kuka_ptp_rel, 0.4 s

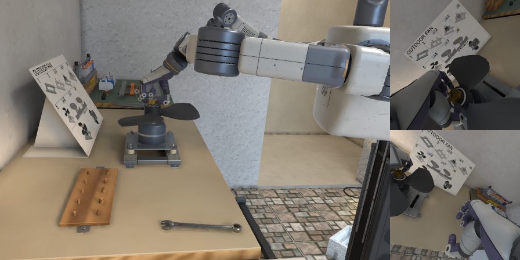R joints 77 66 -54 112 70 -85 38, 545 -316 256, 0 0 -100, 100 6 0, 24, tips 17 20 106, 16 73 108, 6 44 74, -10 40 66, -22 39 60. L joints 93 8 -94 81 55 -77 79, 633 -61 154, 4 0 -100, -100 0 -4, 21, tips 17 -22 107, 17 -72 107, 6 -44 74, -10 -40 66, -21 -39 59. Torso joints 662. Base. Camera 358 954 414, 12 -94 -31, -99 -15 6

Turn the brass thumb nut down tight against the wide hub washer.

R: PTP_REL {A1 -0.11, A2 0.20, A3 0.04, A4 -0.06, A5 0.11, A6 0.20, A7 -0.16}
L: PTP_REL {A1 -0.11, A2 1.73, A3 0.42, A4 5.28, A5 -0.86, A6 -2.41, A7 2.72}
L: GRIP(21.0)
